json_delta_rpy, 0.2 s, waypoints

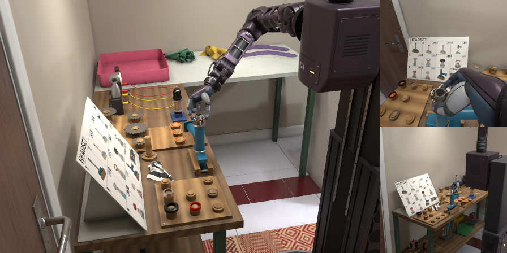R 386 -223 995, 12 66 -74, 98 -18 0, 22, tips 13 14 105, 12 62 105, 5 37 58, -8 35 51, -18 34 46. Base. Camera 611 913 1557, -15 -88 -46, -98 19 -4

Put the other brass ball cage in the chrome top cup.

{"arm": {"position": {"x": -0.2, "y": 0.3, "z": -7.1}, "rotation": {"roll": 0.0, "pitch": 0.0, "yaw": -0.1}, "grip": 0.09, "thumb": {"thumb_x": -0.4, "thumb_y": 5.2, "thumb_z": -0.9}, "index": {"index_x": 1.2, "index_y": -3.5, "index_z": -0.7}, "middle": {"middle_x": 0.0, "middle_y": 0.0, "middle_z": -0.1}, "ring": {"ring_x": 0.0, "ring_y": 0.1, "ring_z": -0.1}, "little": {"little_x": 0.2, "little_y": 0.0, "little_z": -0.1}}}
